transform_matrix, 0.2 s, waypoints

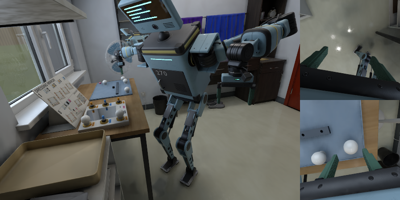R -87 -809 106, -2 0 -100, -54 -84 1, 63. L 237 460 172, -1 1 -100, 41 -91 -1, 110. Base. Camera 927 646 474, -64 -66 -39, -69 72 -9
right matrix: 0.838 -0.545 -0.019 -0.087 -0.545 -0.838 -0.004 -0.809 -0.013 0.013 -1.000 0.106; gripper: 0.063
left matrix: 0.911 0.412 -0.010 0.237 0.412 -0.911 0.005 0.460 -0.007 -0.009 -1.000 0.172; gripper: 0.110
base: 0.000 0.000 0.000

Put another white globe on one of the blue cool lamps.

right matrix: 0.839 -0.543 -0.024 -0.088 -0.544 -0.839 -0.010 -0.811 -0.015 0.021 -1.000 0.092
left matrix: 0.911 0.412 -0.010 0.237 0.412 -0.911 0.006 0.460 -0.007 -0.010 -1.000 0.172
